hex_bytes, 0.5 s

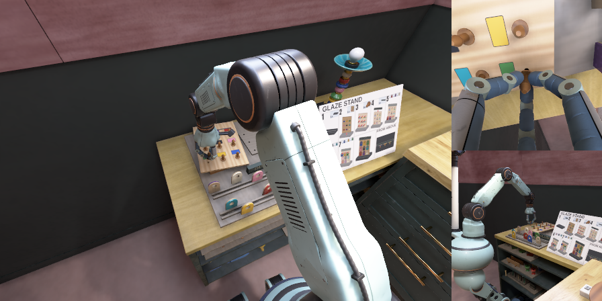R -68 611 514, 0 100 0, -42 0 -91, 7, tips 0 -13 146, 9 5 147, -9 5 146. Base. Camera 697, 0 75 66, 100 0 0

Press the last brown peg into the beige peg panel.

7DE8268EC8708027FDFFF800800800800800800800800800800800800
